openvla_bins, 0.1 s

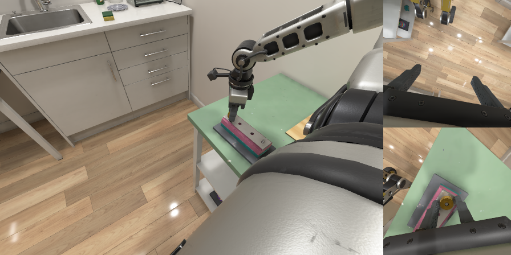R 142 -49 597, 0 66 75, 17 -74 65, 36. L -355 67 111, 0 66 75, -74 50 -44, 110. Base. Head -42 49. Camera 490, 0 -66 -75

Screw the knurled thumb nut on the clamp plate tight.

128 128 128 127 98 94 83 128 128 128 128 128 128 255 128 128 128 128 128
